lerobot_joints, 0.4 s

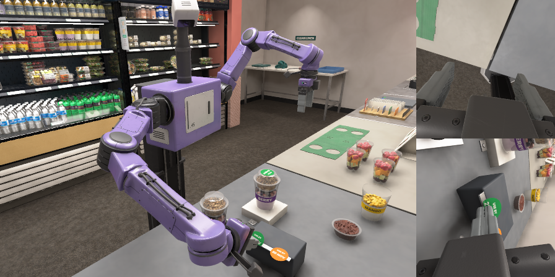R joints 87 63 72 62 4 -92 -161, 560 -366 83, 9 82 -57, 16 55 82, 0. L joints 164 31 19 100 -8 -90 48, 480 280 292, 0 0 -100, 0 -100 0, 94. Torso joints 766. Base. Camera 797 -885 589, -54 76 -36, 82 58 -1
{"right_j1.pos": 86.9, "right_j2.pos": 63.1, "right_j3.pos": 72.2, "right_j4.pos": 61.7, "right_j5.pos": 3.7, "right_j6.pos": -91.7, "right_j7.pos": -161.0, "right_grip.pos": 0, "left_j1.pos": 164.1, "left_j2.pos": 30.7, "left_j3.pos": 18.5, "left_j4.pos": 99.9, "left_j5.pos": -7.9, "left_j6.pos": -90.5, "left_j7.pos": 48.3, "left_grip.pos": 100, "t1.pos": 766.1, "forward.pos": 0.0, "left.pos": 0.0, "turn_left.pos": 0.0}

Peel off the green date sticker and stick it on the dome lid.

{"right_j1.pos": 86.4, "right_j2.pos": 63.2, "right_j3.pos": 73.1, "right_j4.pos": 61.6, "right_j5.pos": 3.7, "right_j6.pos": -92.2, "right_j7.pos": -165.9, "right_grip.pos": 0, "left_j1.pos": 164.1, "left_j2.pos": 30.7, "left_j3.pos": 18.5, "left_j4.pos": 99.9, "left_j5.pos": -7.9, "left_j6.pos": -90.4, "left_j7.pos": 48.4, "left_grip.pos": 100, "t1.pos": 766.1, "forward.pos": 0.0, "left.pos": 0.0, "turn_left.pos": 0.0}
